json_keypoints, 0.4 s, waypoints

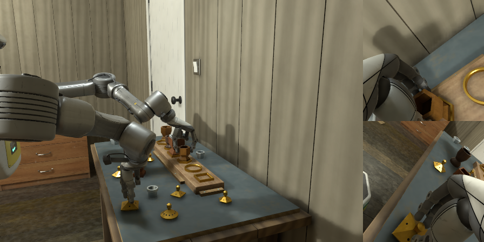R 468 -251 877, 0 0 -100, 0 100 0, 19, tips 15 28 134, 26 66 136, 6 62 135, -11 44 71. L 750 4 918, 0 0 -100, -100 1 0, 40, tips 14 -20 134, 26 -76 135, 7 -76 135, -11 -47 60. Base. Camera 335 -1102 1295, 33 92 -21, 94 -34 -1
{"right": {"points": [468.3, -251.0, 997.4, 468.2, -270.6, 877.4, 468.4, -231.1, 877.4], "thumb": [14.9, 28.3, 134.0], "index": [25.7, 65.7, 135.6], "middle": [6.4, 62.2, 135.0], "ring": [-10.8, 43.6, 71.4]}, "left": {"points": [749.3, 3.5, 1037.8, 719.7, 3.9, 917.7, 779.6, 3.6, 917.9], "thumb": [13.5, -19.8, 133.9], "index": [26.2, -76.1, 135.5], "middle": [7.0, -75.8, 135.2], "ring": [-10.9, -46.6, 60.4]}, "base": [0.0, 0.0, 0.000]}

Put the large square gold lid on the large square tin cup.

{"right": {"points": [467.7, -250.8, 995.7, 467.6, -262.9, 875.6, 467.7, -238.5, 875.7], "thumb": [16.4, 36.0, 134.1], "index": [25.8, 56.5, 135.7], "middle": [6.4, 55.9, 135.3], "ring": [-10.8, 43.5, 71.2]}, "left": {"points": [749.2, 3.5, 1038.0, 727.2, 3.9, 918.0, 772.1, 3.6, 918.1], "thumb": [12.5, -29.7, 132.8], "index": [25.6, -73.0, 135.3], "middle": [6.3, -70.0, 133.5], "ring": [-10.9, -45.7, 61.0]}, "base": [0.0, 0.2, 0.000]}
